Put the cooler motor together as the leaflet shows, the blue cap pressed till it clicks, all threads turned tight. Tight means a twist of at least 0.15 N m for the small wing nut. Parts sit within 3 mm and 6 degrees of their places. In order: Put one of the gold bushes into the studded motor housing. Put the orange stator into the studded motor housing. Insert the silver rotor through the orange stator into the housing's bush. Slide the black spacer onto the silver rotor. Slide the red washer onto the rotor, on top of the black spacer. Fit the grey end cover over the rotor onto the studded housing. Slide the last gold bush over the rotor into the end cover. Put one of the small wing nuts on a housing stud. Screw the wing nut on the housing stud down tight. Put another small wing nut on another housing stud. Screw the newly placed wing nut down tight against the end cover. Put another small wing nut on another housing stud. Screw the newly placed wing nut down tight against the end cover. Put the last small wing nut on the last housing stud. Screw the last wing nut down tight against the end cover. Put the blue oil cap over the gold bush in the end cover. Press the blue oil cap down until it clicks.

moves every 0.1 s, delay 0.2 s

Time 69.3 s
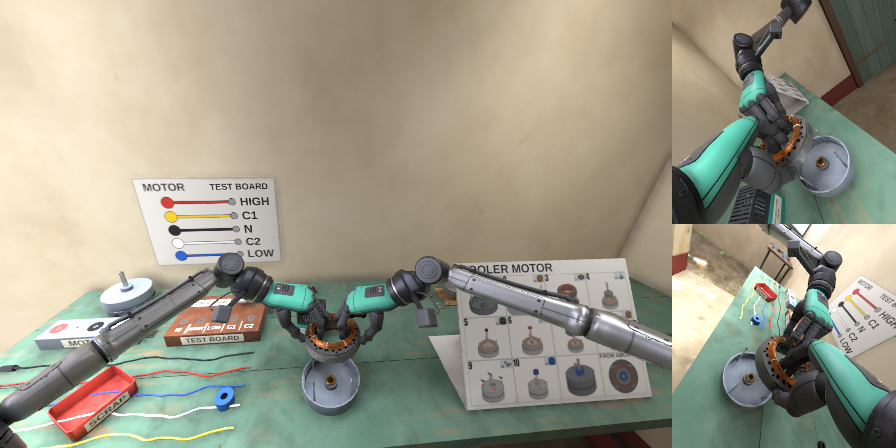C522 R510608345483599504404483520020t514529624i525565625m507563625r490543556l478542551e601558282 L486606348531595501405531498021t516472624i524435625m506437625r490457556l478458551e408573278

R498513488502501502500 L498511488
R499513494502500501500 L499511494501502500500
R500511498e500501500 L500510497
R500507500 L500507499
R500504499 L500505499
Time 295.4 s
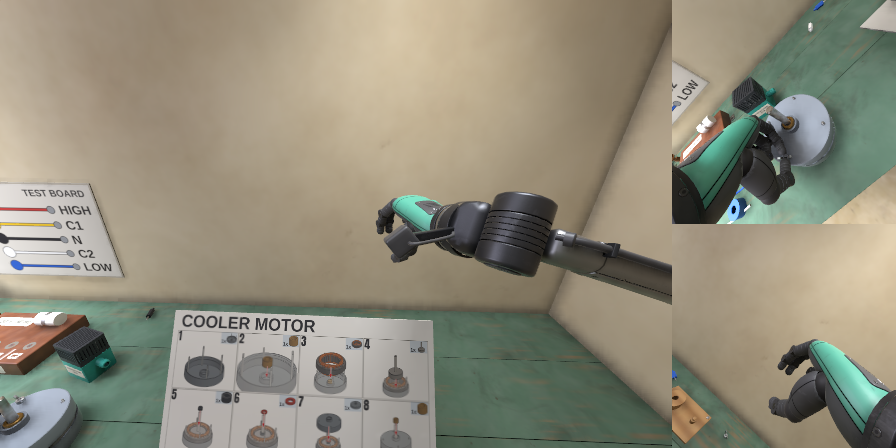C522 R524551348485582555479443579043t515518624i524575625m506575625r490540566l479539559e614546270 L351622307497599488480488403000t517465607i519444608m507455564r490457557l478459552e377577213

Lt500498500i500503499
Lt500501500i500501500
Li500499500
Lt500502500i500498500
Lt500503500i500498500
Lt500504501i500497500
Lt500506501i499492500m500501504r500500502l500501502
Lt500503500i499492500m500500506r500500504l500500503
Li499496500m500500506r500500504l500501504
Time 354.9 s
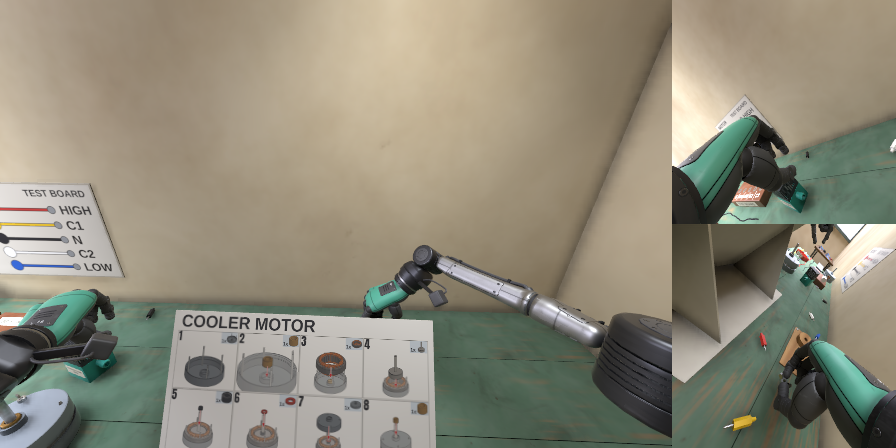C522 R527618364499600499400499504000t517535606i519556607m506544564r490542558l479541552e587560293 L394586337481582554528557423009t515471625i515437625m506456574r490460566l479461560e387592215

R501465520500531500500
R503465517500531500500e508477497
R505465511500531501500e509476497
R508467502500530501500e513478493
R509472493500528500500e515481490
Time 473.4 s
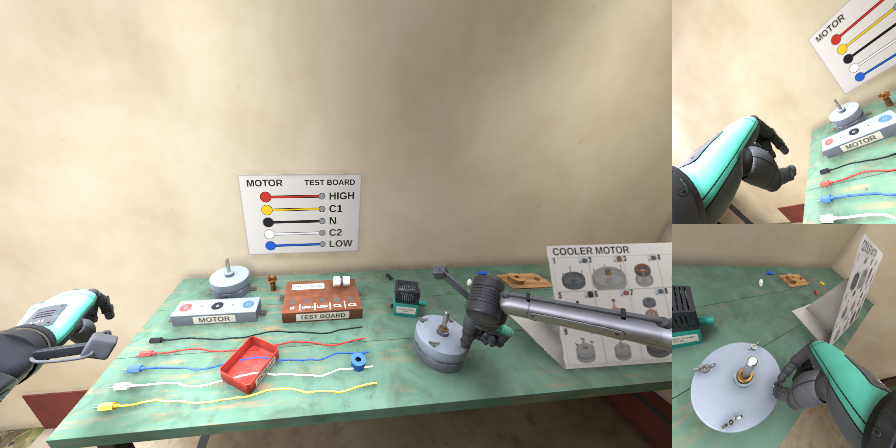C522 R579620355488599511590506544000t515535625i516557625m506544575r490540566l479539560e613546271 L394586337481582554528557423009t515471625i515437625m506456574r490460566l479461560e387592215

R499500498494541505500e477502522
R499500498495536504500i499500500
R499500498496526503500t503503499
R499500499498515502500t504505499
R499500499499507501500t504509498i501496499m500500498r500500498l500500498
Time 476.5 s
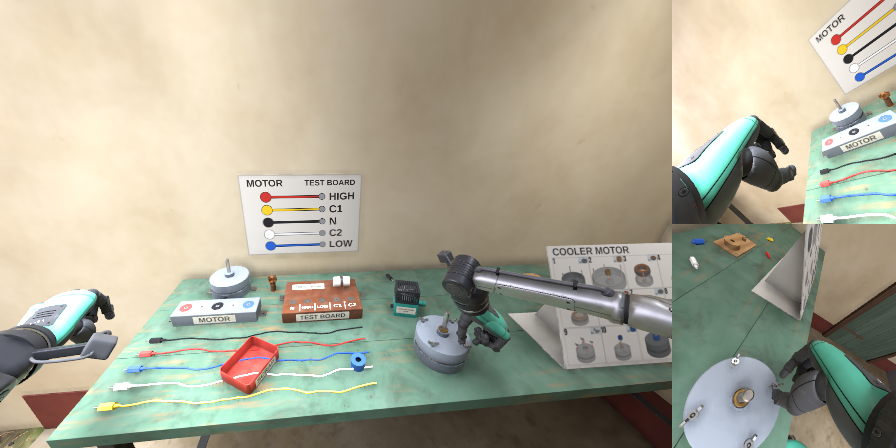C522 R579617354488599511599512501009t515529625i515563625m507544574r490541565l479540559e606546280 L394586337481582554528557423009t515471625i515437625m506456574r490460566l479461560e387592215

R501488494
hold
hold
hold
R500495500
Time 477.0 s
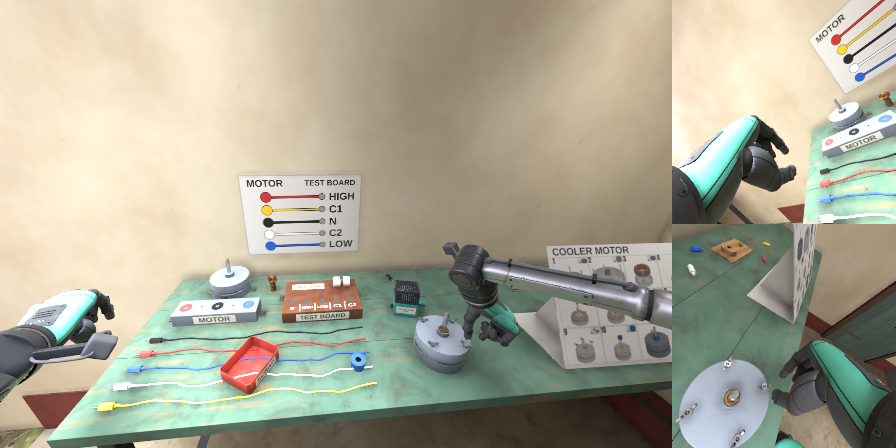C522 R580611352488599511599512501009t515529625i515563625m507544574r490541566l478539560e608545278 L394586337481582554528557423009t515471625i515437625m506456574r490460566l479461560e387592215

R500489500
R500482500
R500479499
R500481500
R500486500
R500493500
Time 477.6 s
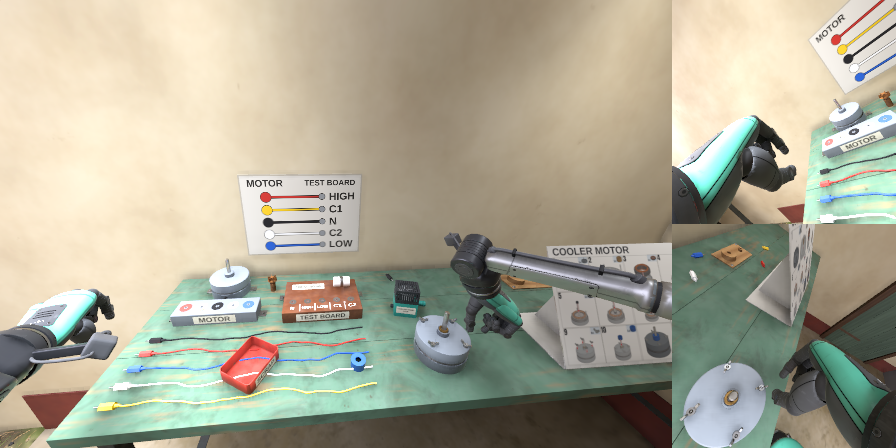C522 R580605352488599511599512501009t515529625i515563625m507544574r490541566l478539560e609543277 L394586337481582554528557423009t515471625i515437625m506456574r490460566l479461560e387592215

hold
hold
hold
Rt500496501i500507502m499499505
Rt500483502i500519503m499505523
Rt500470501i505531501m498528543
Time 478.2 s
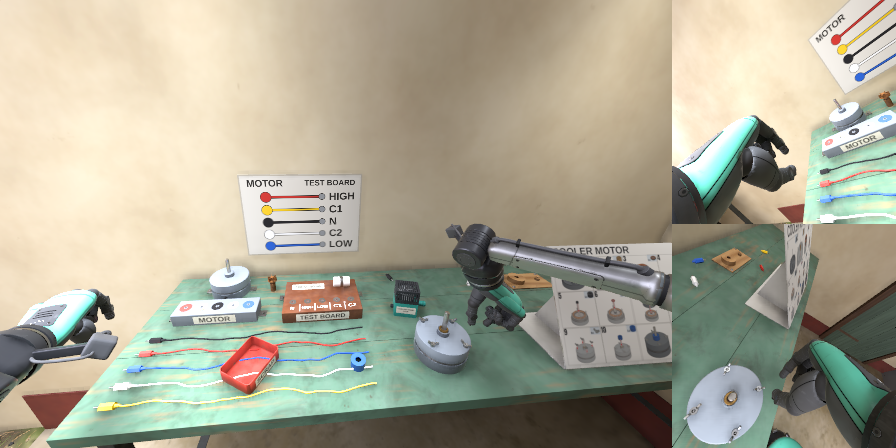C522 R580601352488599511599512500009t515529625i515564625m506544574r490541566l478539560e609542277 L394586337481582554528557423009t515471625i515437625m506456574r490460566l479461560e387592215

Rt500466498i505529498m498549542
Rt500475496i506522496m501554525
Ri505512497m503536507
Rm502517501
Rm501506500
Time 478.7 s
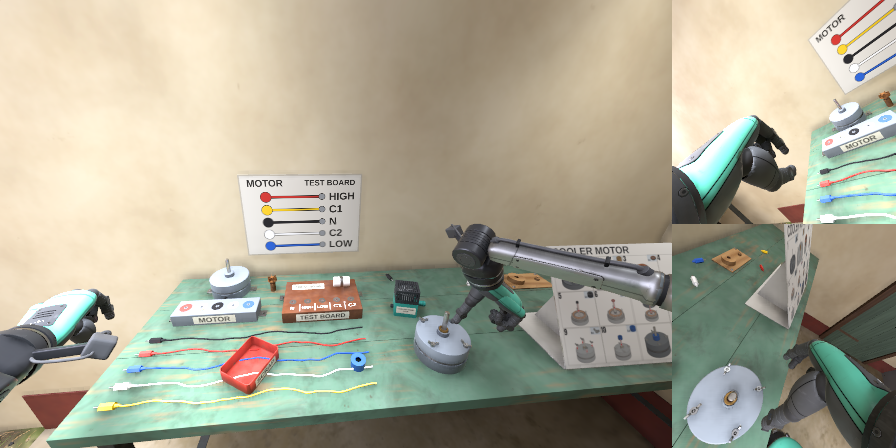C522 R580601352488599511599512500093t515491624i521602625m505596625r490541566l478539560e609542277 L394586337481582554528557423009t515471625i515437625m506456574r490460566l479461560e387592215

hold
Rt500503501i500497501m500499500
R494499500500498500500t500512502i500489502m500493500e498496502
R486499501500496499500t500517502i500484501m500488500
R472498501499492498500m500489500
R458497502499488497500t500510500i500491500m500489500
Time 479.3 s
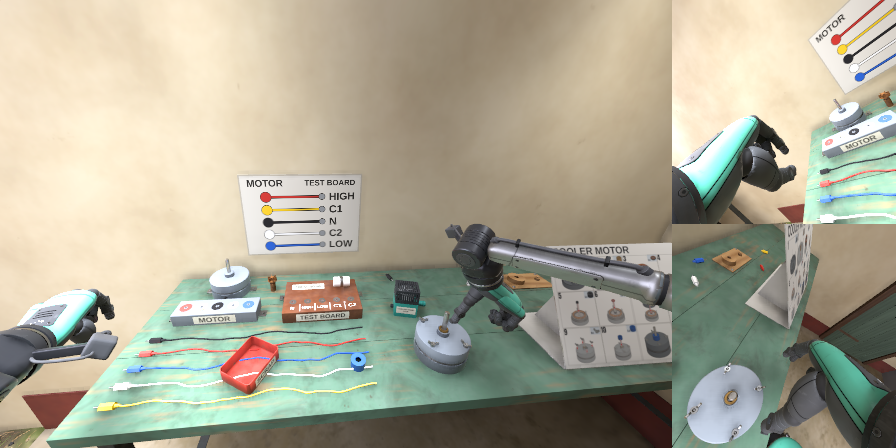C522 R579601352488599511599512502095t515492624i524601625m506604626r490541566l478539560e609541277 L394586337481582554528557423009t515471625i515437625m506456574r490460566l479461560e387592215

R449497503499486497500t500503500i500496500m500488500
R445497503499485497500t500504500i500496500m500490500e473494522
R444497503499484497500t500503500i500496500m500495500e470494522
R444496504499484497500m500498500e466495522
R445499503498484497500t500502500e467497519
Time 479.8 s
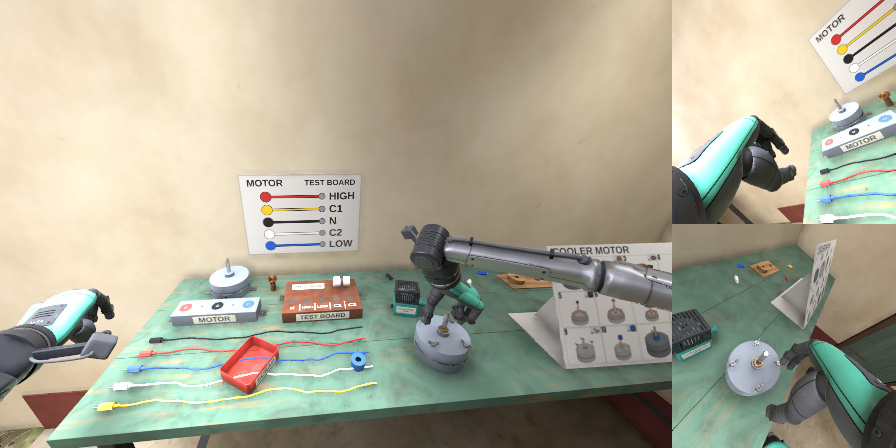C522 R557600353491599507597507523063t515508625i524586626m506584626r490541566l478539560e599540287 L394586337481582554528557423009t515471625i515437625m506456574r490460566l479461560e387592215

R446501503499484497500t501502500i500499500m500497500e466498517
R452512503499484497500t500499500m500499500e469504514
R459524503499484498500t500500499e473509511
R466535502499484498500m500501500e476514509
R472541501499485497500t500501500e478517507
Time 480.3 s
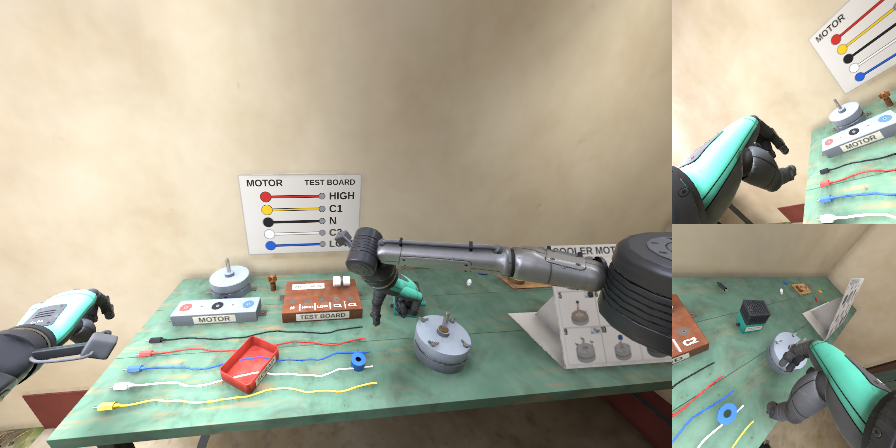C522 R528601355496600502586502551056t515511625i524583626m506581626r490541566l478539560e580539297 L394586337481582554528557423009t515471625i515437625m506456574r490460566l479461560e387592215

R480536501499488498500e483515505
R487525501500492499500
R494513500501496500500
R498504500
R500500500500500500500
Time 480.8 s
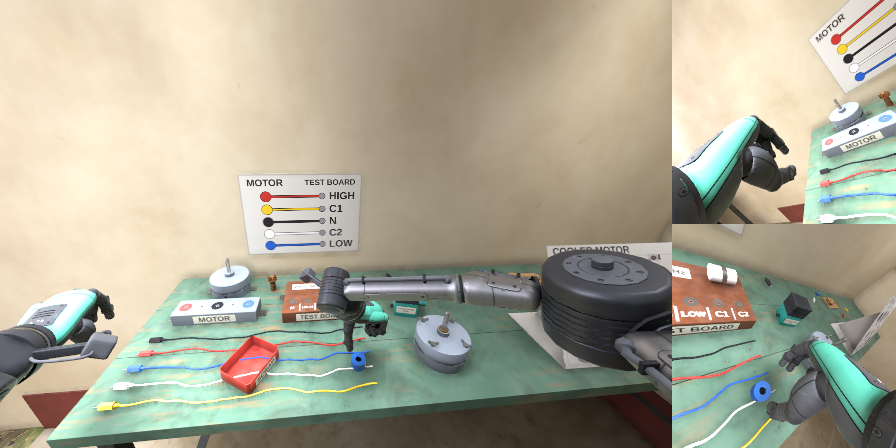C522 R514619356500600500572500570056t515511625i524582626m506582626r490541566l478539560e569546301 L394586337481582554528557423009t515471625i515437625m506456574r490460566l479461560e387592215

hold
hold
R501503500
R501508500
R501516501
R501523501
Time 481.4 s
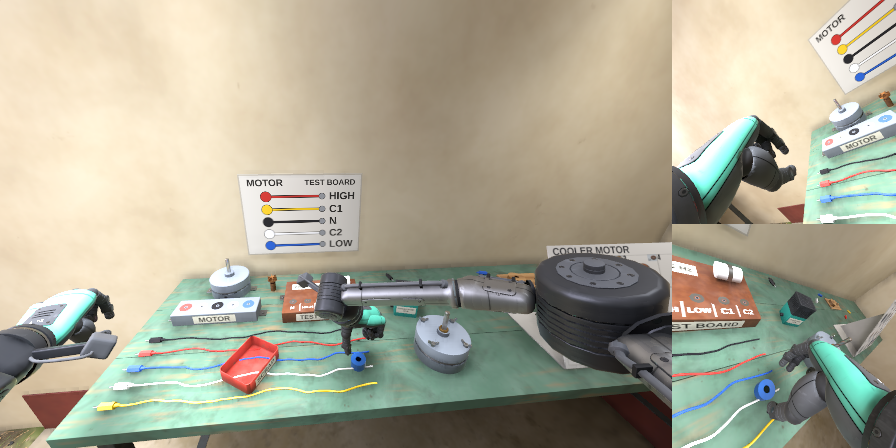C522 R514620356500600500571500571056t515511625i524582626m506582626r490541566l478539560e569547301 L394586337481582554528557423009t515471625i515437625m506456574r490460566l479461560e387592215

R501526500
R500524500
R500519500
R500514500e498504499
R500510499e498502500
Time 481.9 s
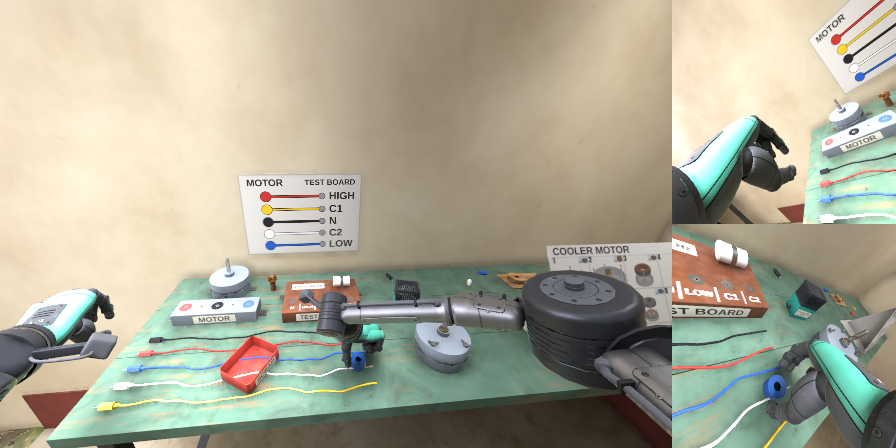C522 R514632356500600500571500571056t515511625i524582626m506582626r490541566l478539560e567553301 L394586337481582554528557423009t515471625i515437625m506456574r490460566l479461560e387592215

R500506500e500502499
R500504500e500502499
hold
hold
R500498499
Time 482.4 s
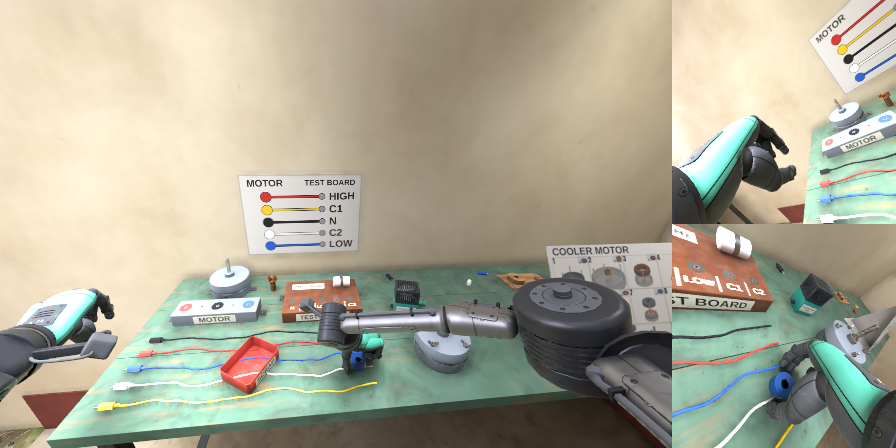C522 R514636357501600500571499571056t515511625i524582626m506582625r490541566l478539560e566555301 L394586337481582554528557423009t515471625i515437625m506456574r490460566l479461560e387592216

R500494499t500502500i500498500m500497500
Rt500508500i500492500m500491500
Rt500511500i500488500m500488500
R501499499t500511500i500488500m500488500
Rt500510500i500494500m500495500
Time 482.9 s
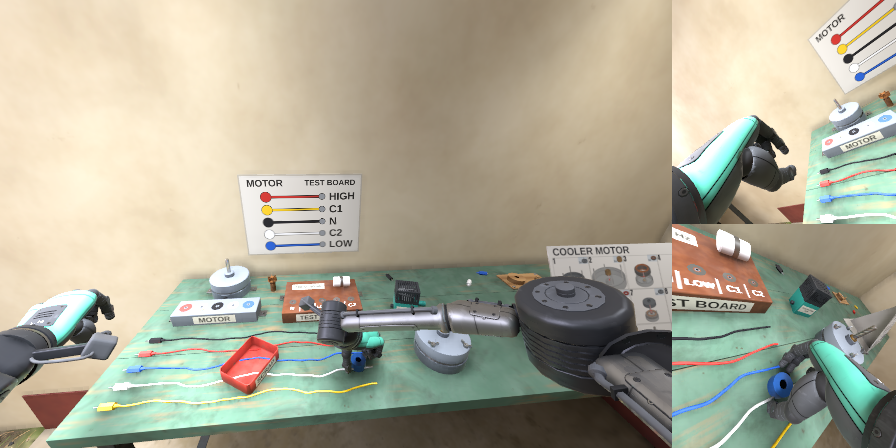C522 R514635356500600500571500571050t515514625i524579626m506578625r490541566l478539560e566554301 L394586337481582554528557423009t515471625i515437625m506456574r490460566l479461560e387592215

Rt500500499i500495500m500498500
Rt500506498i500496499m500495498l500500499
Rt501515496i499492498m500491497r500500497l501500497
Rt502523494i499490497m500489496
Rr500500497l501501497
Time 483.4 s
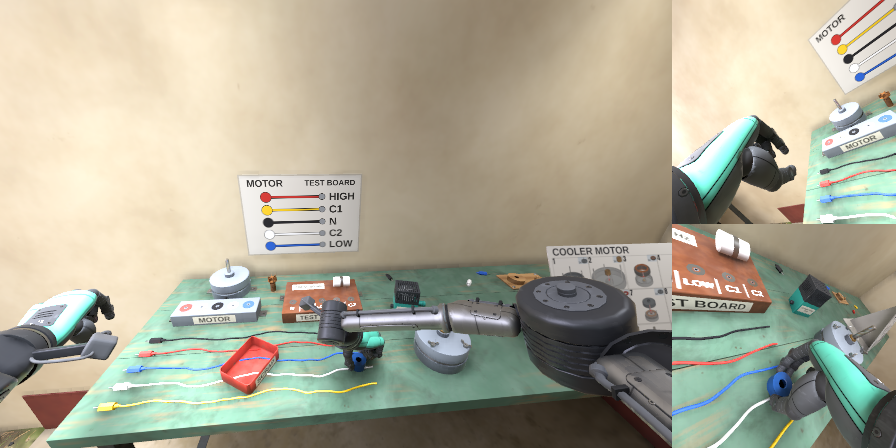C522 R514635356500600500571500571032t515521624i524568626m506569626r490541565l478539559e566554301 L394586337481582554528557423009t515471625i515437625m506456574r490460566l479461560e387592215

Rt502523494i498489497m500488496r500500497l501501497
Rt501519495i498491497m500489496
Rt501516496i499493498m500491497r500500497l500500498
Rl500500498
R500498500r500501497l500500498
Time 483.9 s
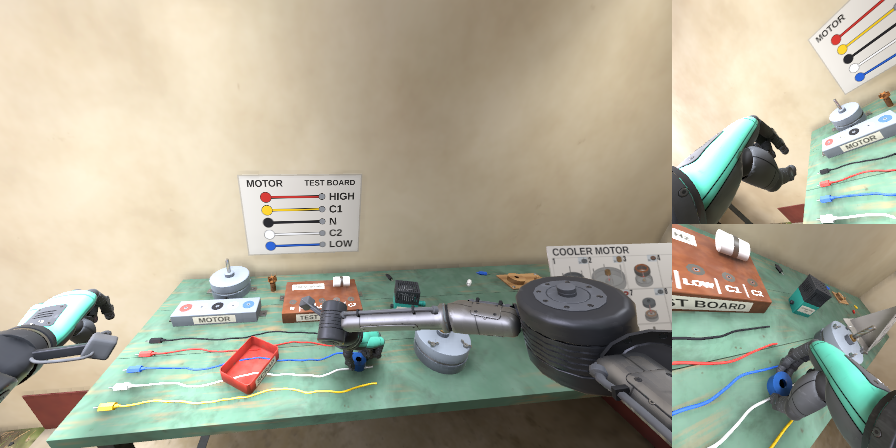C522 R514635356500600500571500571029t515523624i524567625m507568625r490541561l479540555e566554301 L394586337481582554528557423009t515471625i515437625m506456574r490460566l479461560e387592215

R500496500m499491497l500501498
R500492500
R500487500r499501498
R500479500
R502472500r500501499l500501499
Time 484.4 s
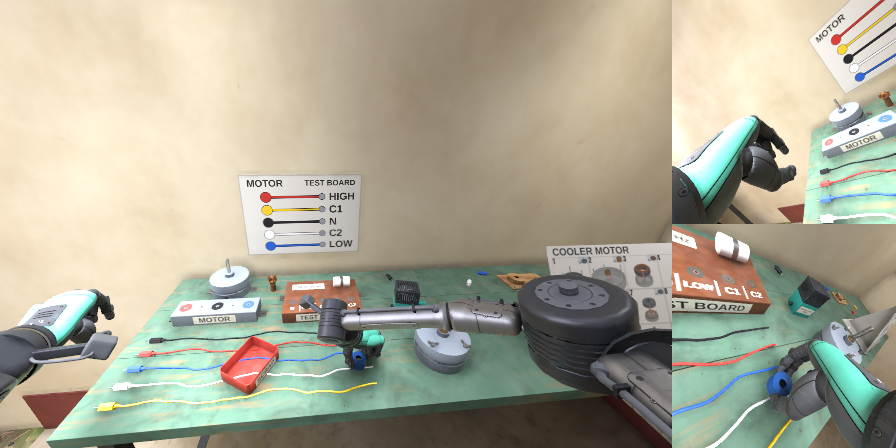C522 R514633356500600500571500571029t515523624i524567625m506568625r490541557l479541552e567554301 L394586337481582554528557423009t515471625i515437625m506456574r490460566l479461560e387592215

R506465500e513480498
R511459500e516476497
R516454500e519477495
R520452501t501517496i499492498e523477492
R525455501t502519495i498491497m500489496e524478490
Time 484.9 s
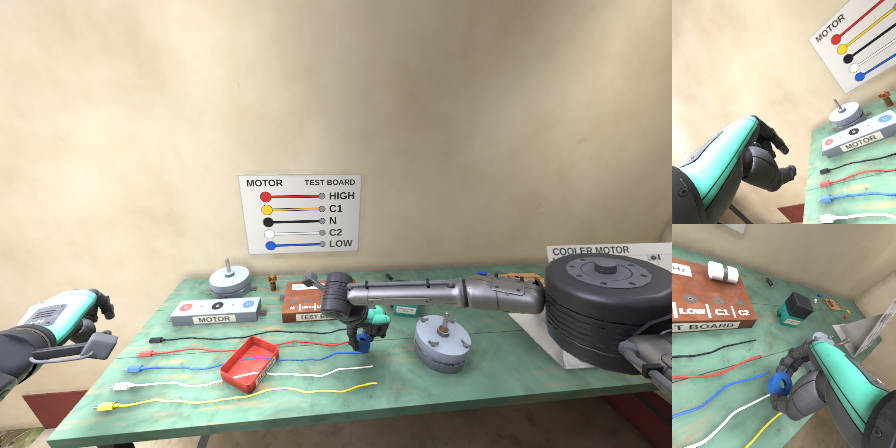C522 R517617356500600500571500571029t515523624i524567625m506568625r490542556l478542551e572545300 L394586337481582554528557423009t515471625i515437625m506456574r490460566l479461560e387592215

R529461501t502521494
R536474502500499500500t501518496i499492498m500490497r499501500
R544488502t501516496m500491497
R550497503500500500500e535500480
R553502503t501518496m500490497e533499478
